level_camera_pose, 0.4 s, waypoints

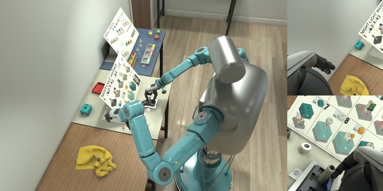R -27 1375 1102, -8 98 -16, -96 -3 29, 17, tips 15 24 124, 15 70 126, 6 43 73. L -168 994 649, 0 100 0, 87 0 -50, 96, tips 15 12 123, 21 -106 124, 4 -106 125. Base. Camera 1419, -4 77 63, 100 6 0
R493844526492598484404497529017t500500500i500500500m500500500 L458748412500600500587500450096t500500500i500500500m500500500 B500500500

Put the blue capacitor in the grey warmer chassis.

R493843524501600503404500528017i500499500m500500501 L458749412
